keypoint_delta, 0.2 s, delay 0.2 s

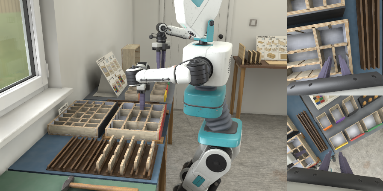R 117 427 1895, 0 100 0, 73 0 68, 30. L -6 630 1635, 0 100 0, 16 0 99, 30. Base. Camera 666, 0 32 95, 100 0 0

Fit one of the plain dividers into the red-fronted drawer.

R500500500 L499479498500500501500500501 B500500500
